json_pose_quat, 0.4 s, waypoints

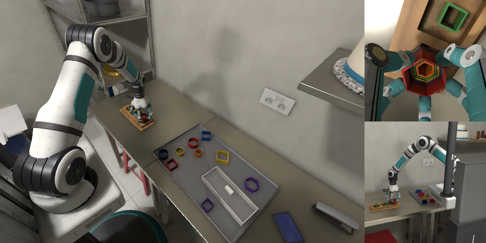R 504 389 859, 0 0 -100, 89 -46 0, 53, tips 0 -33 146, 32 -10 146, 20 28 146, -21 28 146, -32 -11 146. Base. Camera 140 -377 1595, 49 54 -69, 76 -65 3
{"arm": {"position": [0.504, 0.389, 0.859], "rotation": [0.002, -0.855, -0.519, 0.001], "gripper": 0.053, "thumb": [0.000, -0.033, 0.146], "index": [0.032, -0.010, 0.146], "middle": [0.020, 0.028, 0.146], "ring": [-0.021, 0.028, 0.146], "little": [-0.032, -0.011, 0.146]}, "base": [0.000, 0.000, 0.000]}

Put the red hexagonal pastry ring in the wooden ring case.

{"arm": {"position": [0.504, 0.389, 0.849], "rotation": [0.003, -0.855, -0.518, 0.001], "gripper": 0.038, "thumb": [0.000, -0.029, 0.145], "index": [0.026, -0.009, 0.144], "middle": [0.015, 0.023, 0.144], "ring": [-0.017, 0.022, 0.144], "little": [-0.025, -0.008, 0.144]}}
